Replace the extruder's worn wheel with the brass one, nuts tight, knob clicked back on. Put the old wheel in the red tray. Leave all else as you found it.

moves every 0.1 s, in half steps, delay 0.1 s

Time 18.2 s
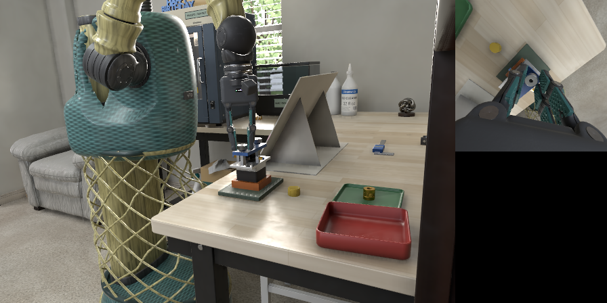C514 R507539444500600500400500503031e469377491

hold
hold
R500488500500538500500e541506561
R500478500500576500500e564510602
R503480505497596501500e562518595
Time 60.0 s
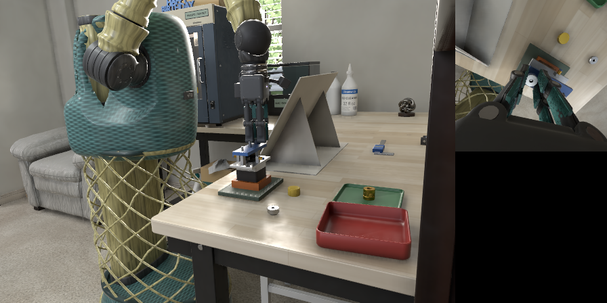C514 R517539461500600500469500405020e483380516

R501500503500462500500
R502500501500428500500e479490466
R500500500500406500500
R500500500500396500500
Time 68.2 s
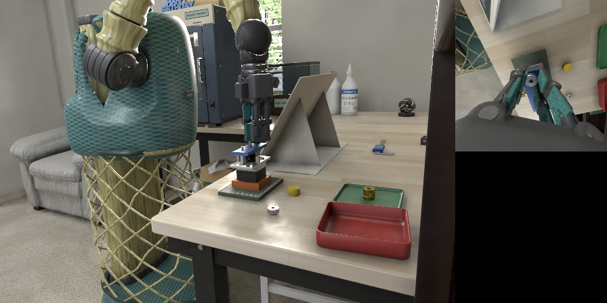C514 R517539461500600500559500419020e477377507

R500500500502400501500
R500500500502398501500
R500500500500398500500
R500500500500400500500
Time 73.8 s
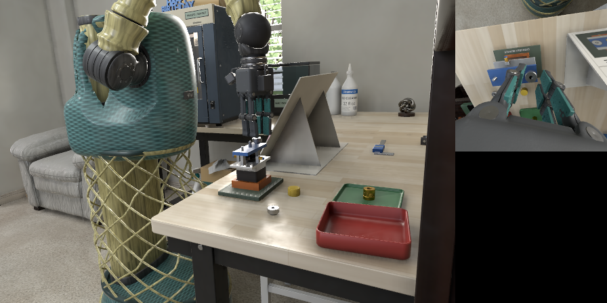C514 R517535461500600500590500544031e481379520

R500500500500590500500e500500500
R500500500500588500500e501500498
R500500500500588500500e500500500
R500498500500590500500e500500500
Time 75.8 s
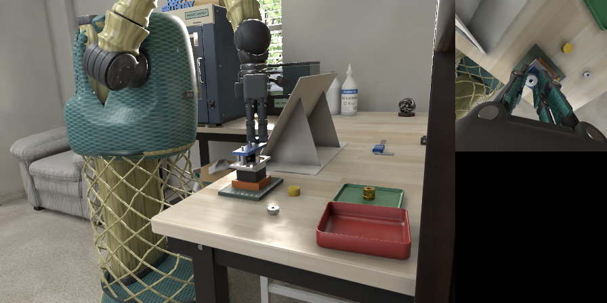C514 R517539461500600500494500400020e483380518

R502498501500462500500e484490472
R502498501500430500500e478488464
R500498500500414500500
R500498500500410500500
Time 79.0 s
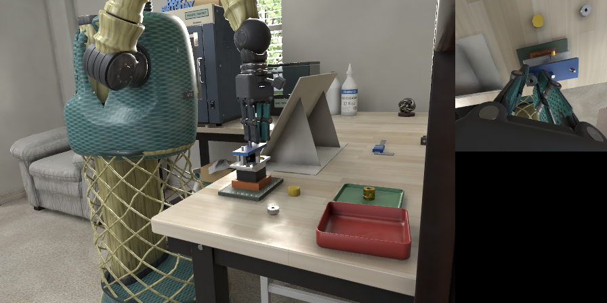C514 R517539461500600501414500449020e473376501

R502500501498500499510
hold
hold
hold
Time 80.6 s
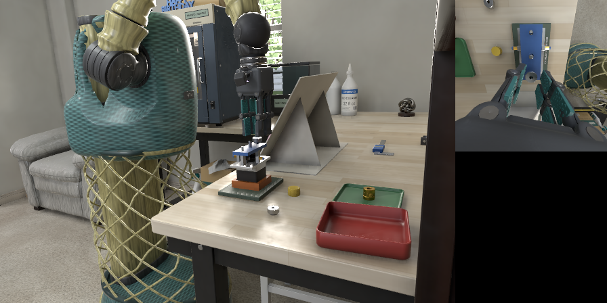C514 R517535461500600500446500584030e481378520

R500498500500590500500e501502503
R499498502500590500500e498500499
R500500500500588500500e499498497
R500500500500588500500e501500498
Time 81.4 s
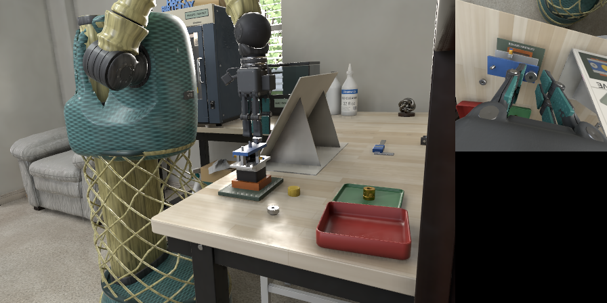C514 R517535461500600500571500571030e481379520

R500500500500588500500e501500503
R500500500500590500500e500500500
R500500500500588500500e497498497
R500500500500588500500e498498499
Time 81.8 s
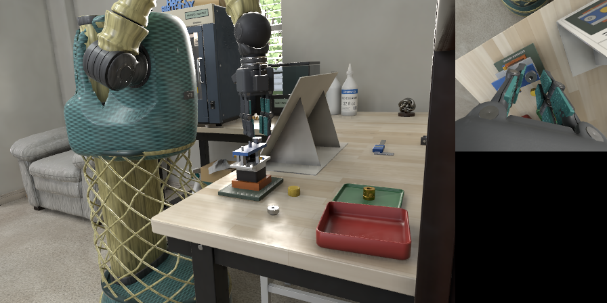C514 R517535461500600500599500512030e480379520

R499498502500588500500e501500503
R499498502500588500500e500500500
R500500500500590500500e500500500
R500500500500588500500e501500498
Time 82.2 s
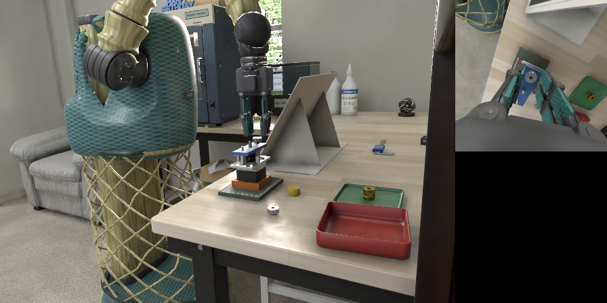C514 R517535461500600500585500447030e481379520

R500502500500588500500e501500498
R502504501500590500500e503502499
R500506500500588500500e506504500
R500512500500588500500e509504492
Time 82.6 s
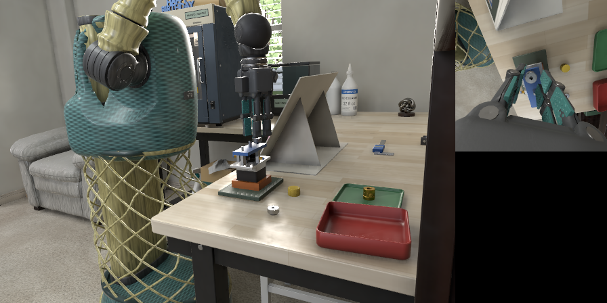C514 R517536461500600500533500406030e481379520

R499518502500582500500e514508490
R499514502500552500500e510506495
Re503502499
R500500500
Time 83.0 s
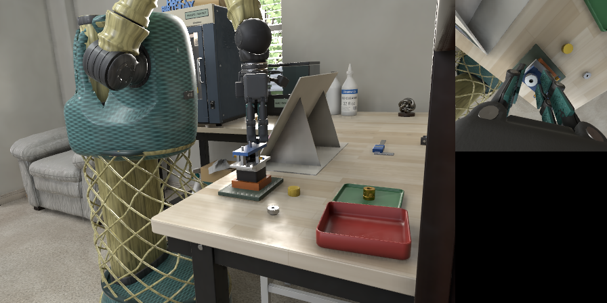C514 R517539461500600500494500400030e483380518

hold
R500500500500500500482
hold
hold
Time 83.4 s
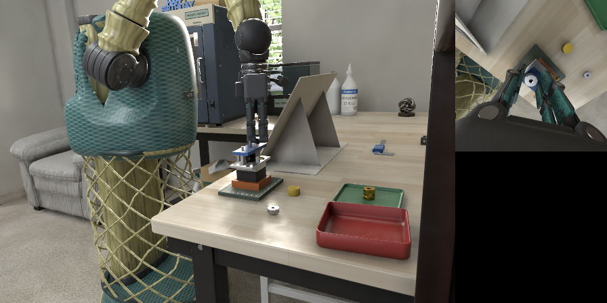C514 R517539461500600500494500400021e483380518

hold
R502500501500494500500
R500500500500462500500
R500500500500428500490
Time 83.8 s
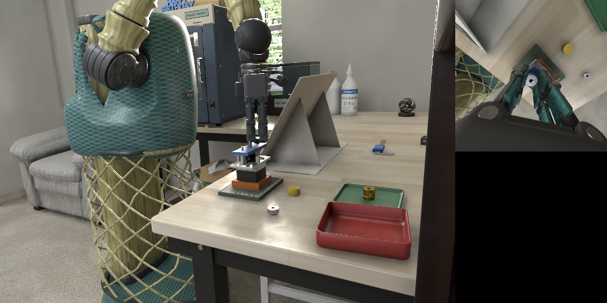C514 R517539461500600500506500400020e482380517

R500500500500414500500e473488460
R500500500500412500500
R500500500500410500500e466486443
R500500500502404501500
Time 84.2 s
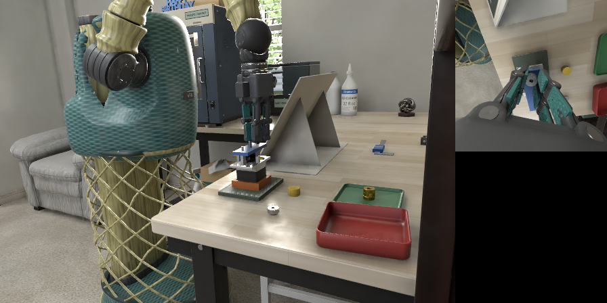C514 R517539461499600499567500425020e476377507

R500500500503400499500
R500500500502400501500
R502500501500400500500
R502500501500400500500
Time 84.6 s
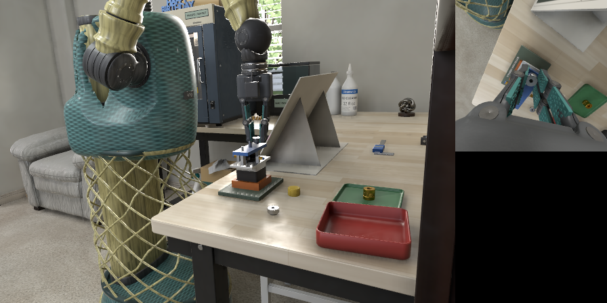C514 R517539461500600500600500492020e473376501

R500500500500398500500
R500500500500398500500
R500500500500400500500
R500500500500400500500
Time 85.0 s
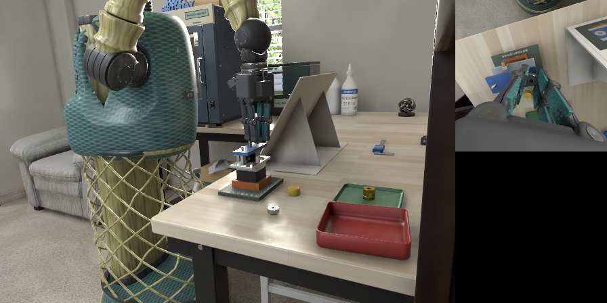C514 R517539461500600500578500563020e473376501

R500500500500398500500
R500500500500398500500
R500500500500398500500
R502500501498398499500
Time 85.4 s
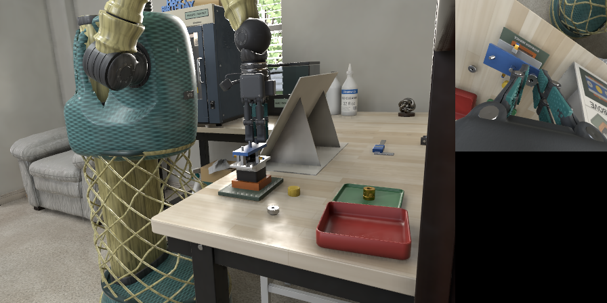C514 R517538461500600500512500599020e473376501

R502500501498400499500
R502500501500400500500
R500500500499398502500
R500500500498398499500
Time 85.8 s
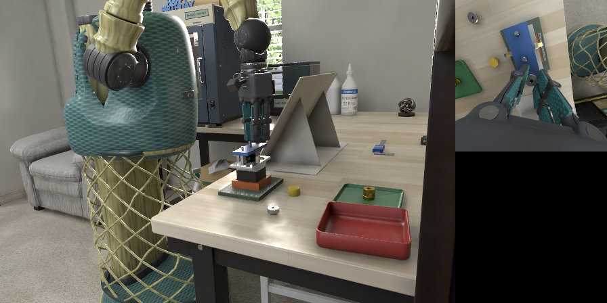C514 R517538461500600500440500580020e473376501

R502500501500398500500
R502500501500398500500
R502500501498400499500
R502500501498400499500
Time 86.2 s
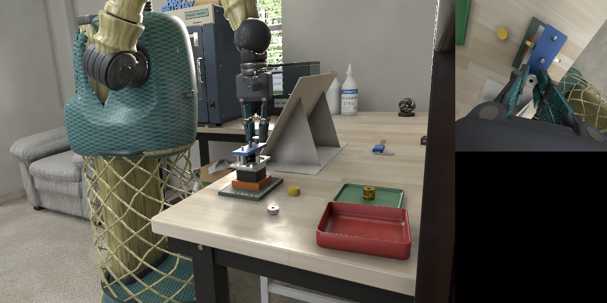C514 R517538461500600500401500516020e473376501

R500500500500402500500
R500500500500408500500
R502500501500430500500
R502500501500466500500
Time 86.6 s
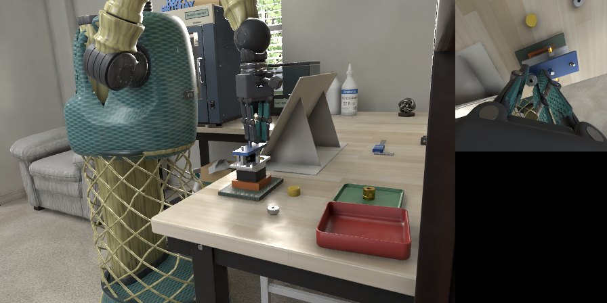C514 R517538461500600500412500453020e472376501

hold
hold
R502500501500502500510
hold
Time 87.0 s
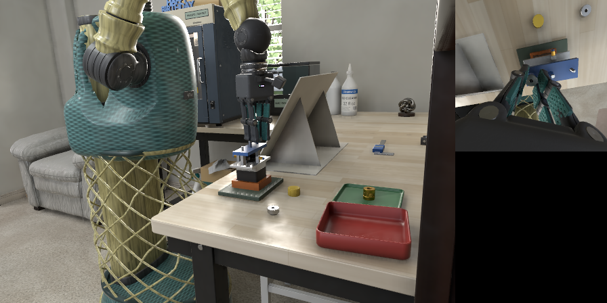C514 R517538461500600500414500449022e473376501

hold
hold
hold
hold
R499488502500536500500
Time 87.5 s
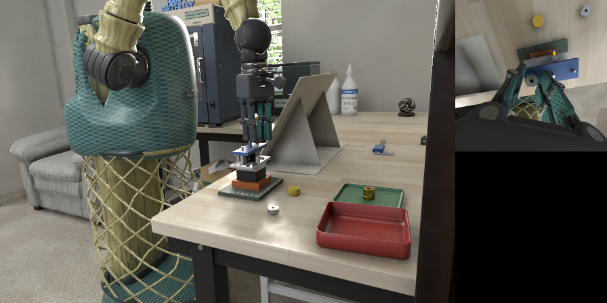C514 R517538461500600501414500450030e473376501

R497478501500574500500
R499480502498594499500
R500490500500604500500
R500498500500602500500e537518562
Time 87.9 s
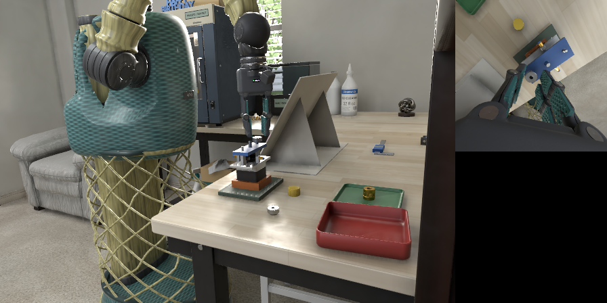C514 R517535461500600500403500523030e478377517

R500500500500596500500e515508524
R500500500500594500500e503502503
R500500500500594500500e499500497
R500500500500594500500e498500499
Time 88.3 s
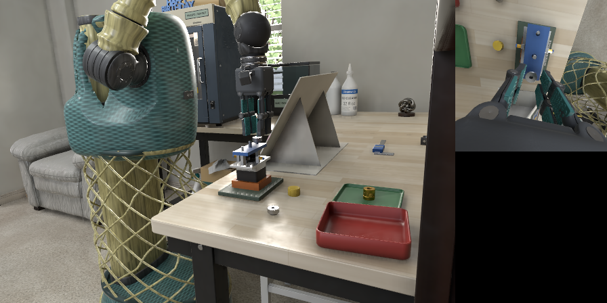C514 R517535461500600500435500576030e480378520

R500500500500594500500e499500502
R500500500500594500500e499500497
R500500500501596498500e500500500
R500498500501594498500e498498499
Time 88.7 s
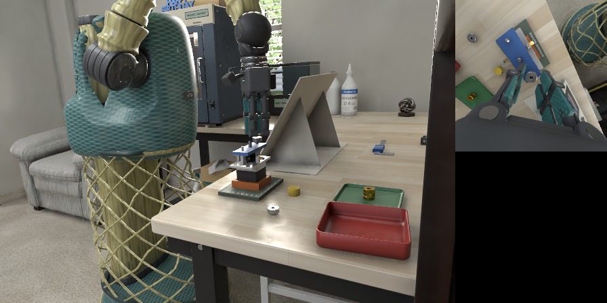C514 R517535461500600500501500600030e480379520

R499498502500594500500e501500503
R499500502500594500500e500500500
R500500500500594500500e501500498
R500500500500596500500e501500498
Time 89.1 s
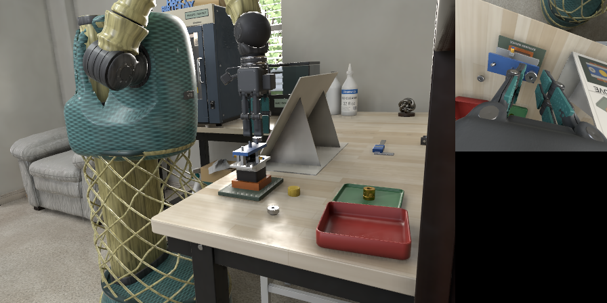C514 R517535461500600500566500575030e480378520

R500500500500594500500e499500497
R502500501500594500500e500500500
R502500501500594500500e499498497
R499500502500594500500e500500500
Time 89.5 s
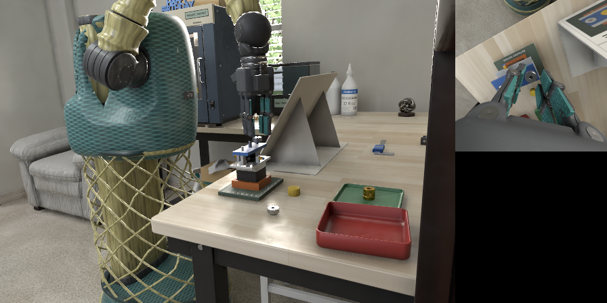C514 R517535461500600500599500513030e480378520

R499500502500596500500e498500499
R500500500500596500500e501502503
R500502500500594500500e503500499
R500508500500592500500e508504496
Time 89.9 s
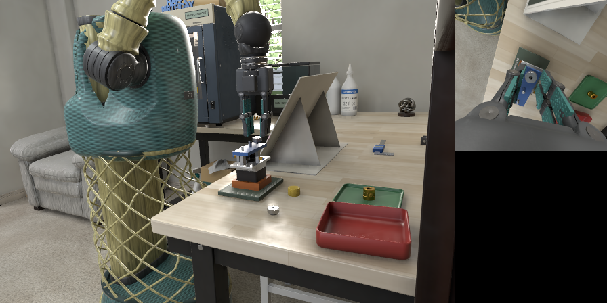C514 R517535461500600500583500444030e481379520

R500516500500590500500e511508491
R500520500500574500500e512508489
R500512500500540500500e506504494
Re503500499
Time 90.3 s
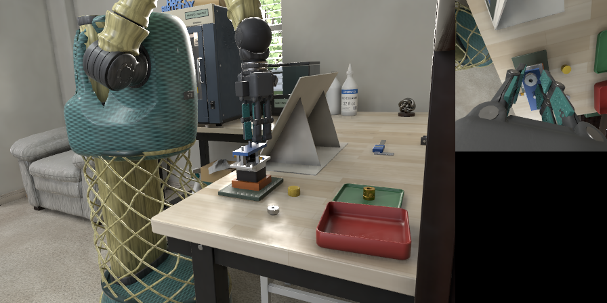C514 R517539461500600500545500411030e483380518

hold
hold
R500500500500500500482
hold
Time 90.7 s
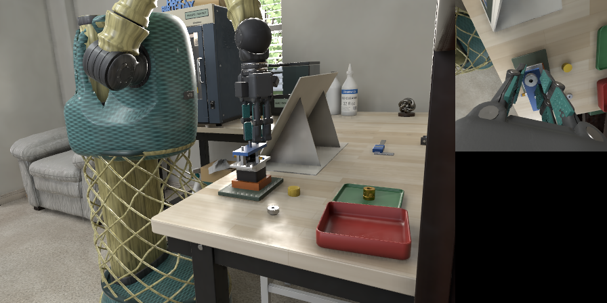C514 R517538461500600500544500410030e483380518

hold
hold
R500500500500486500500
R500498500500452500500
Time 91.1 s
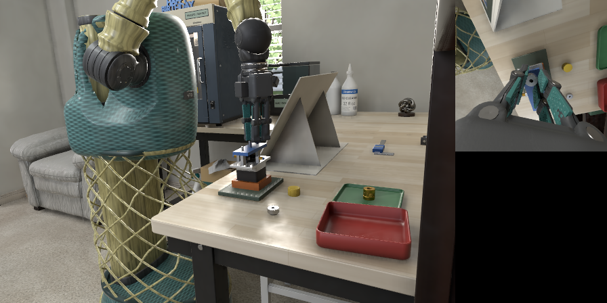C514 R517538461500600500548500412020e483380517

R500498500500424500500e477488465
R500498500500410500500
R500498500500406500500
R500498500500402500500
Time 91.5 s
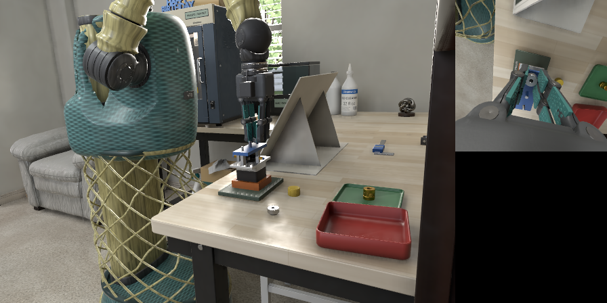C514 R517538461499600500591501458020e477377509

R500498500500398500500e469490452
R500498500500398500500
R500498500502398501500
R502498501500396500500
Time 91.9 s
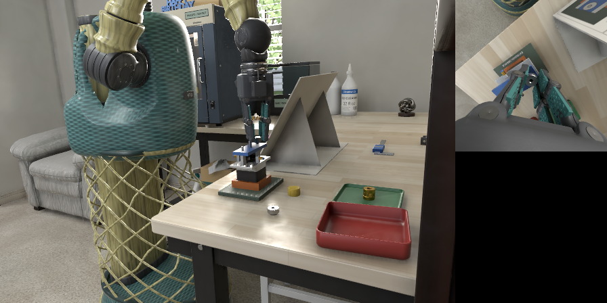C514 R517538461500600500594500534020e473376502

R500496500500396500500
R500496500500396500500
R500496500500396500500
R500496500500396500500
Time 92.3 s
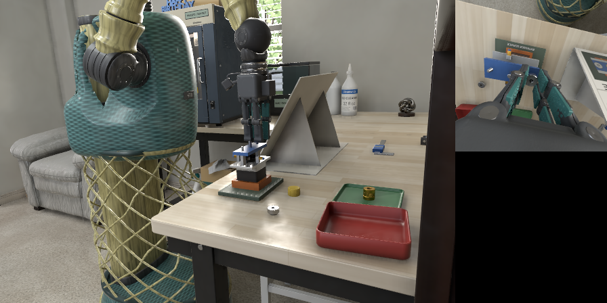C514 R517538461500600500542500591020e473376501

R500496500500398500500
R500496500499396502500
R500496500499396502500
R500496500500396500500
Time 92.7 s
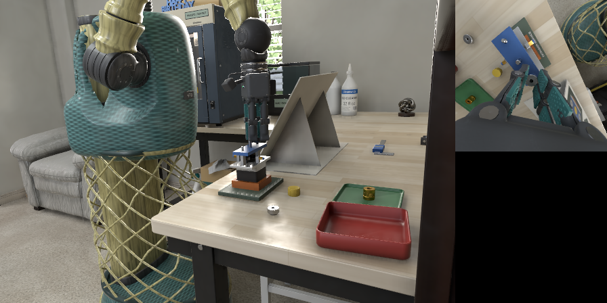C514 R517538461500600500466500594020e473376502

R500494500500396500500
R500494500500396500500
R500494500500398500500
R500494500500396500500
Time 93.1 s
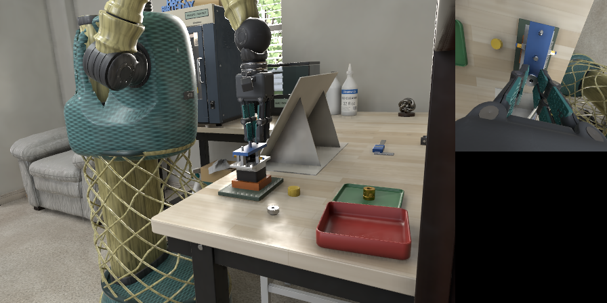C514 R517538461500600500410500543020e472376501

R500494500498396499500
R499494502500396500500
R499498502499404502500
R500502500499418502500
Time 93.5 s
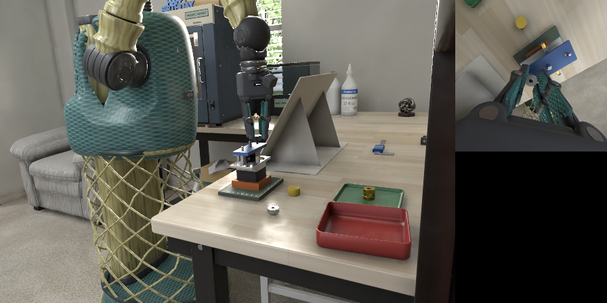C514 R517537461500600500405500468020e472375502

R500502500500454500500
hold
R499498502
R501498503500500500500
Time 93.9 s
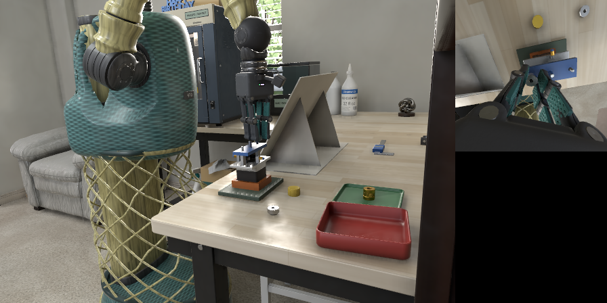C514 R517538461500600500414500450020e472376502

hold
R500500500
R501490498500502500500
R501472496500506500500
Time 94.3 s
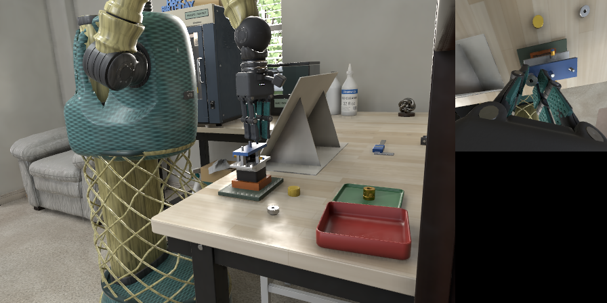C514 R517537461500600500413500450020e472375502

R509464471500522500500
R519468433500544500500
R529484402500558500500
R533498384500566500500
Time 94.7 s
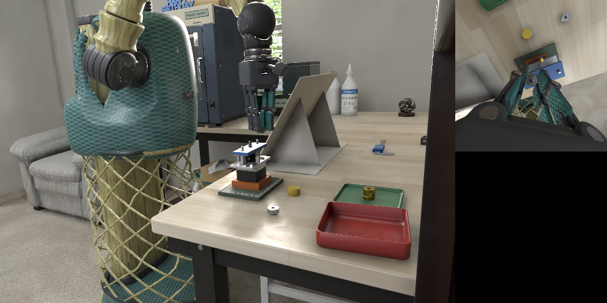C514 R521531448500600501403500476020e474376503

R530526392498570499500
R526562412498570499500
R520596437498570499500
R512616462498570499500
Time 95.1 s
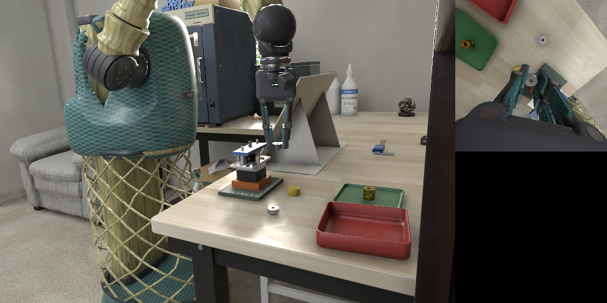C514 R527543429500600501404500529020e491390494

R504612480498554499500
R502594494498526499500
R500572500
R499548502
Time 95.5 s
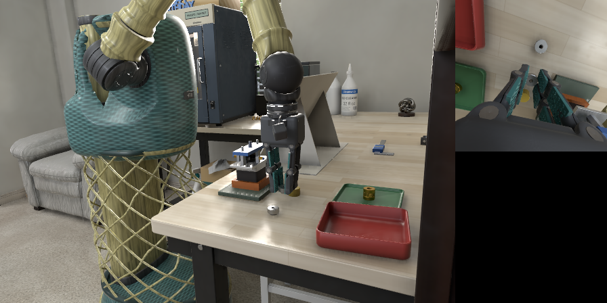C514 R527564426500600500414500552020e503404485

R499524502
hold
hold
hold
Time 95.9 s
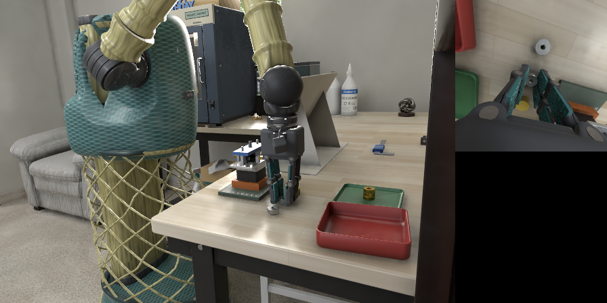C514 R527566426500600500414500552020e503406484

R500500500
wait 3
R500500500500500500514
hold
hold
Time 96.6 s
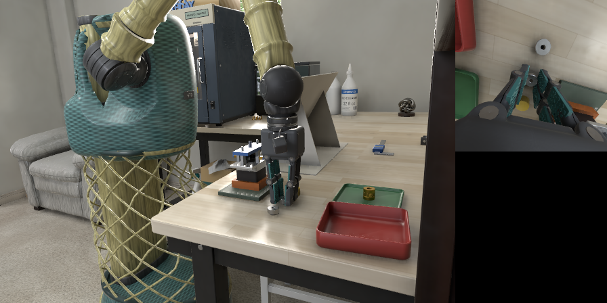C514 R527566426500600500414500552033e504406484

hold
hold
hold
R499482502
R499458502
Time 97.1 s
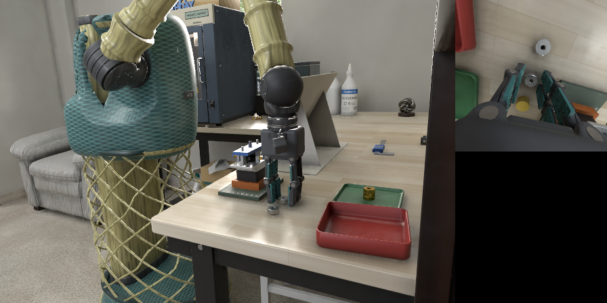C514 R527565426500600500414500552034e503405484

R498428506
R495404509
R491388514
R486384525
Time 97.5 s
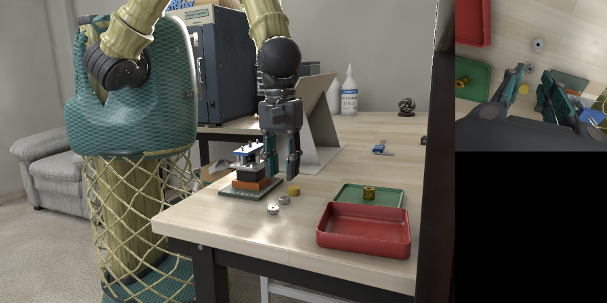C514 R526546427501600500414500552034e497394497

R472400548
R461424569
R452458585e444450570
R448490590e448460551
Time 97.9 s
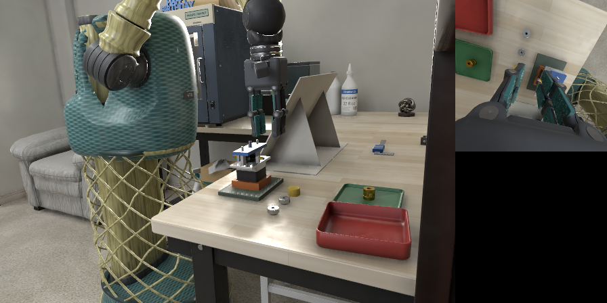C514 R519529441501600500414501552034e485382515

R458508573e466476533
R472514550e483488520
R488510525e495496509
Re499500502
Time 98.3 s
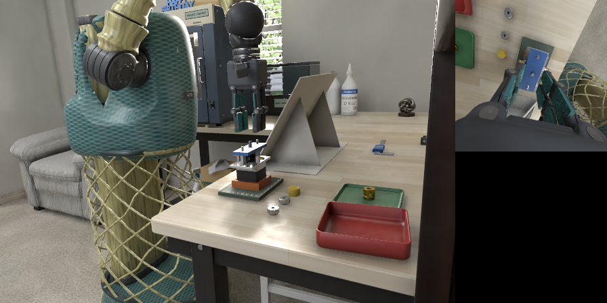C514 R512531453500600500414501552034e480378520

hold
R500500500
hold
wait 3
R500516500500500500518
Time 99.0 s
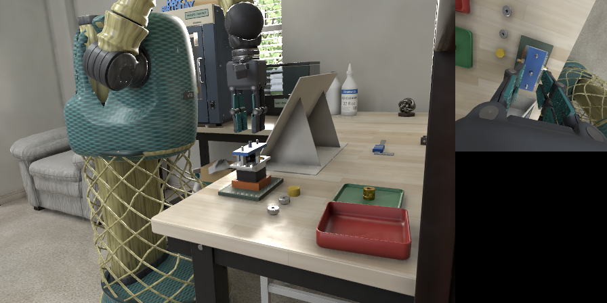C514 R512531453500600500414500552034e480378520

R502532501
R502542501
R500542500
R499534502498502499500
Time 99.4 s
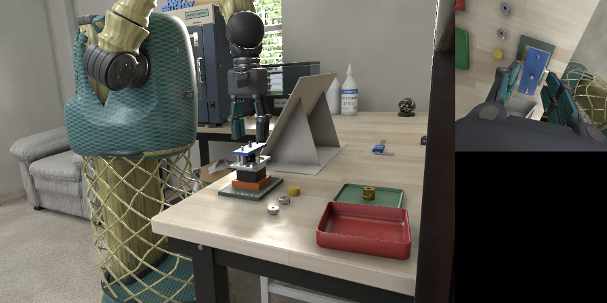C514 R512538453500600500414500552052e484381513

R499522502
R499512502500500500500
hold
hold
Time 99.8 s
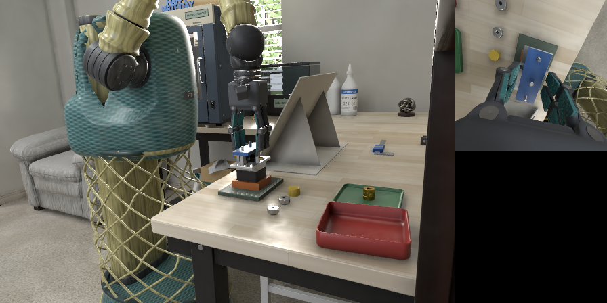C514 R512543453500600500415500552052e486383511

hold
hold
hold
R500500500500500500478
hold
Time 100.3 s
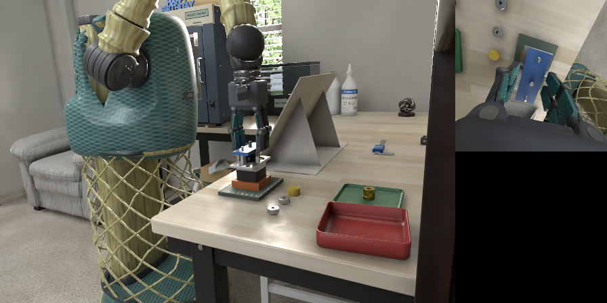C514 R512542453500600500415500552052e485383511

hold
hold
hold
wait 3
R500488500
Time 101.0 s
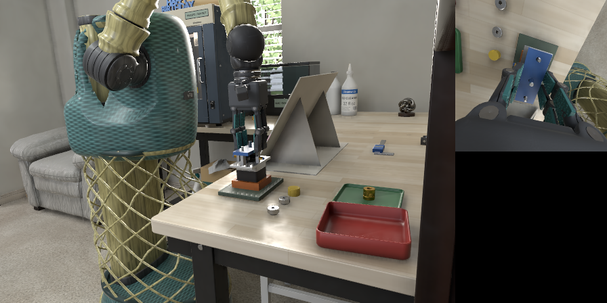C514 R512543453500600500415500552039e486383511

R500472500
R498454499
R493446489
R471454453
